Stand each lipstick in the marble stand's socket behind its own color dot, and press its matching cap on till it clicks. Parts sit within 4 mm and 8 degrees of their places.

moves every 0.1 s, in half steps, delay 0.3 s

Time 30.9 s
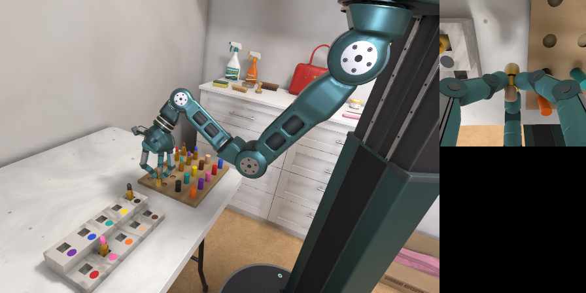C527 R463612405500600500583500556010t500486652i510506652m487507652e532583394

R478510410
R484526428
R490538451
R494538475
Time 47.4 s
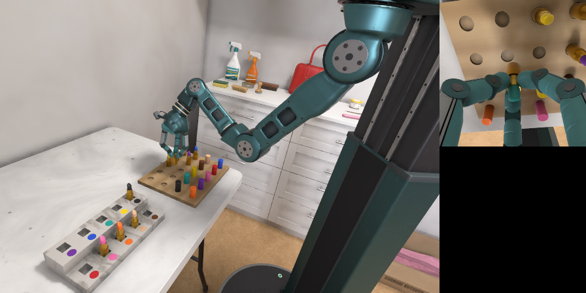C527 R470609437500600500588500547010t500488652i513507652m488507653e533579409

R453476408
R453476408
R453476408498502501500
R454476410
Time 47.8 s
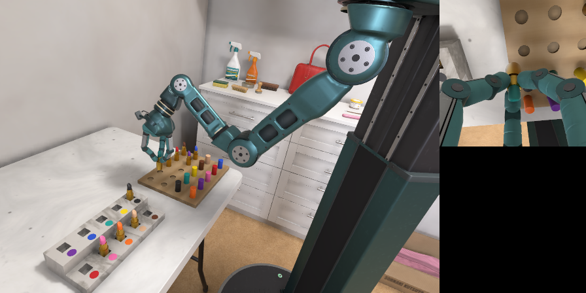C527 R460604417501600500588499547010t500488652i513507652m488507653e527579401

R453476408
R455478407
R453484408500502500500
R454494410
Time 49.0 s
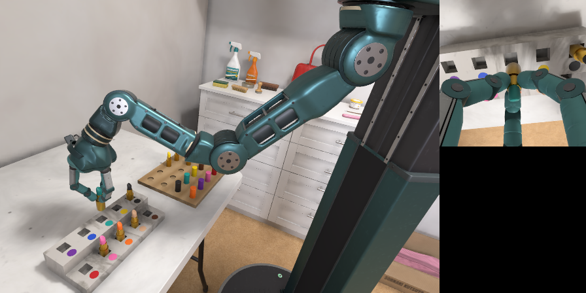C527 R434607368501600500589499545010t500488652i513507652m488507652e512571378

R500500500m511493494
Rt500509496m511492494
hold
R500504500
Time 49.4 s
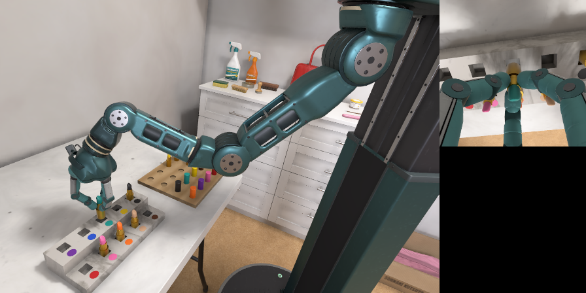C527 R434612368500600500589500545010t500488652i513507652m488507652e513572378

R499508498
R499510498
R499510498m511492493
R500512500
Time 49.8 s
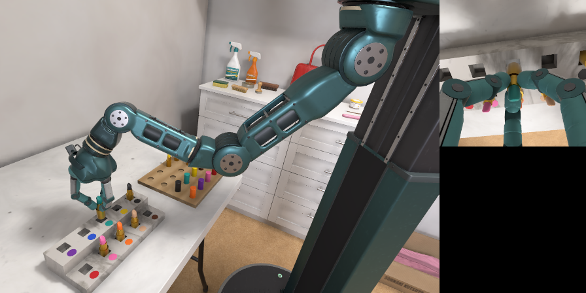C527 R434612368500600500589500545010t500488652i513507652m488507652e513572378

R500512500
R500510500
R500510500
R500510500
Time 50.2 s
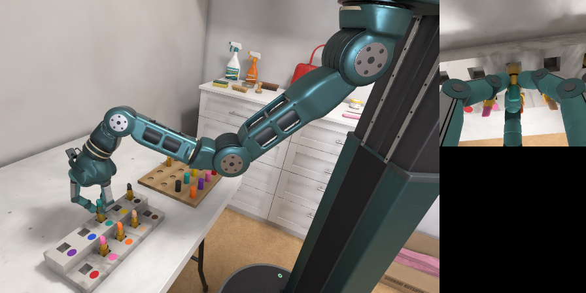C527 R434615367500600500589500545010t500488652i513507652m488507652e514572378

R500510500
R500506500
Ri490494495m511492494
R500502500m511492494
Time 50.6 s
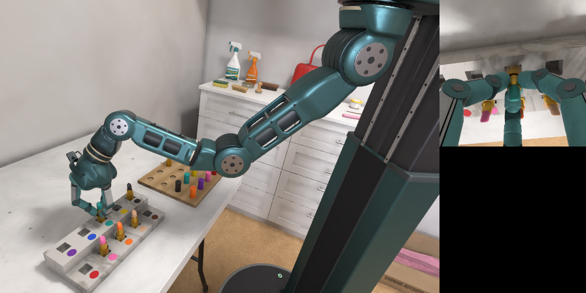C527 R434617368500600500589500545010t500488652i513507652m488507652e514573378

Rm511492494
Rt500507497i492495496m509493495
Rt500503499i497498499m504497498
R500504500t500499500i501500500m499500500
Rt500499500
Rt500498500i501501500m499501500
R500500500t500498500i502501500m498501500
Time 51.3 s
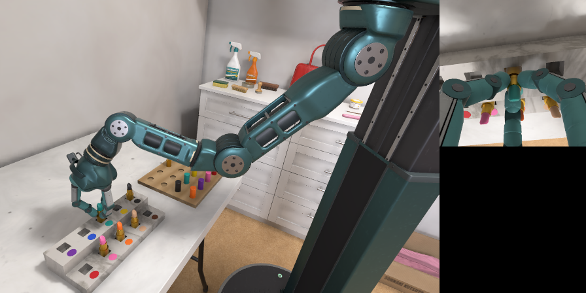C527 R434618367500600500589500545011t500488653i513508652m488507653e514573378

R500496500t500494500i505503500m496503500
R500488500t500489500i509505500m491505500
R501480502t500487500i510506500m490506500
R503464508i507504500
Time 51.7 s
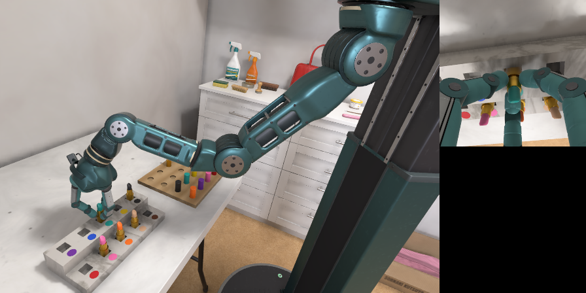C527 R434618368500600500589500545015t500485653i515509652m486508653e514573378

R505450521i503502500
R516452550
R526464579500498500500
R532482597
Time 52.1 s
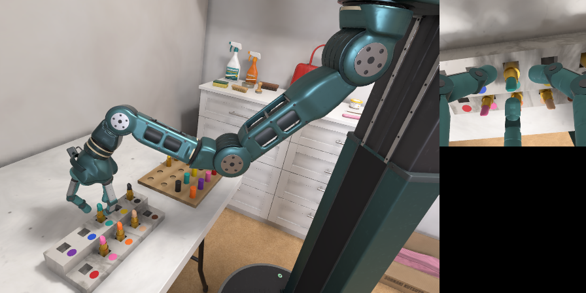C527 R434612369500600500589500545040t500471653i525514652m476514653e514572378

R533496604500498500500
R535504605
R533504604502498499500
R533506604502496499500
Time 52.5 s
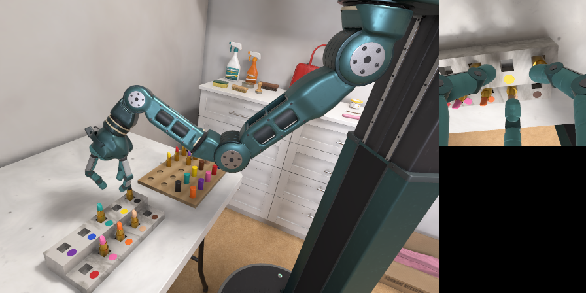C527 R440606386500600500589501546041t500471653i525515652m475514653e516574385

R533506604
R535506605499498498500
R535504605
R533504604500498500500
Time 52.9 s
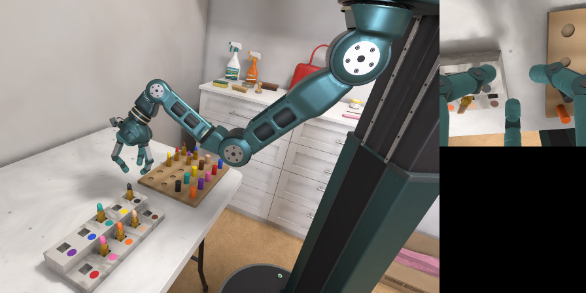C527 R447607408499600500588500548041t500471653i525515652m475514653e520575396

R533506604
R533506604502498499500
R531508600502496499500
R528514588
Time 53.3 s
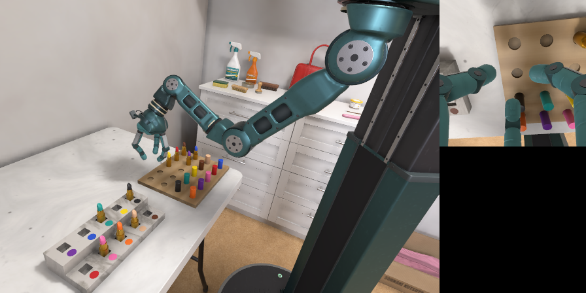C527 R454608428500600499587500549041t500471653i525515652m475514653e523574407

R523520572
R515522546
R509520523
R503514508
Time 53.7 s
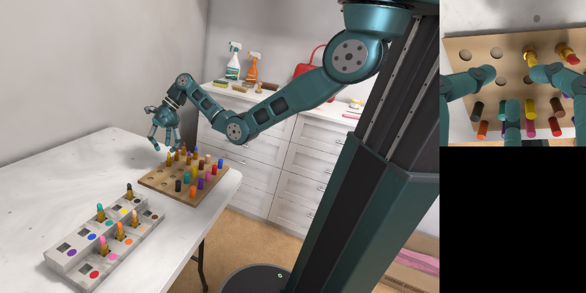C527 R461611451500600500586500551041t500471653i525515652m475514653e525570418

hold
hold
hold
R500516500t500503500i499499501m503498500
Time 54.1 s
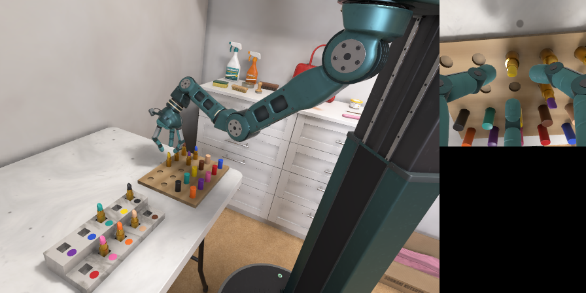C527 R463614456500600500586500551041t500471653i525515652m475514653e526569421

R500534500t500506500i496498501m505497500
R500542500i496498500m505497500
R500540500t500506500i494497500m505497500
R500532500t500506500i494497500m505497500
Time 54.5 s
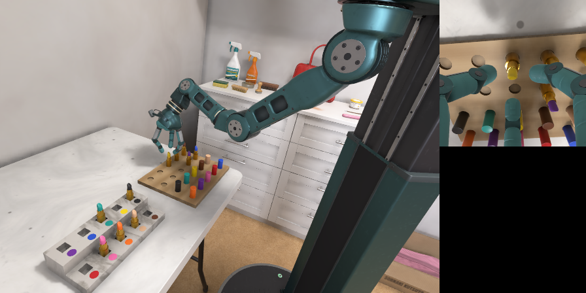C527 R463617456500600500586500550039t500473653i525514653m476514653e526569421

R500520500t500506500i495497500m505497500
R500508500t500506500i494497500m505497500
Rt500506500i494497500m505497500
R499500498t500506500i494497500m505497500
